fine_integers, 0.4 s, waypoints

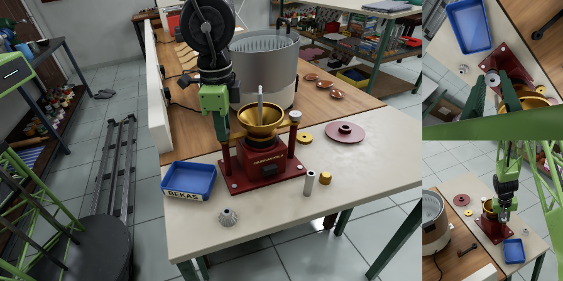R 775 -68 145, 0 0 -100, 23 97 0, 27. Base. Camera 788 -480 461, -8 78 -62, 99 0 -13
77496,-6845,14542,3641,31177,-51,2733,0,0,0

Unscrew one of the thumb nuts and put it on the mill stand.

77422,-6778,14539,-6806,30629,-39,1962,1,7,0
